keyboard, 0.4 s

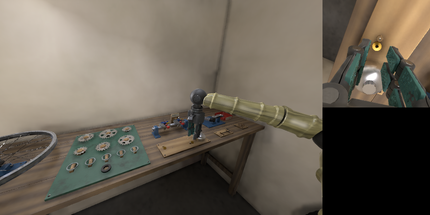R 197 368 561, 0 100 0, -56 -1 83, 30. Base. Head -12 19. Camera 437, 0 33 94, 100 0 0

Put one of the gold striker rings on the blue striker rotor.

> a14 f15 s10
